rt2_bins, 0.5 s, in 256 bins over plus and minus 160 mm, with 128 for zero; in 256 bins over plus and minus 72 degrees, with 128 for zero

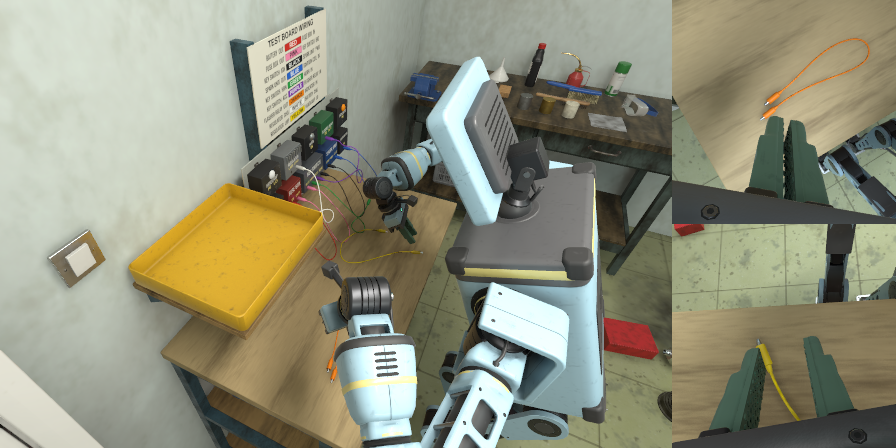R 343 -202 107, -60 -11 -79, -19 98 2, 31. L 352 299 276, 34 -28 -90, -64 -77 0, 4. Base. Camera 143 738 981, 34 -67 -66, -89 -46 1

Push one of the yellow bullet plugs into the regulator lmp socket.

0 141 116 99 128 128 146 184 128 128 128 128 128 128 239 128 128 128
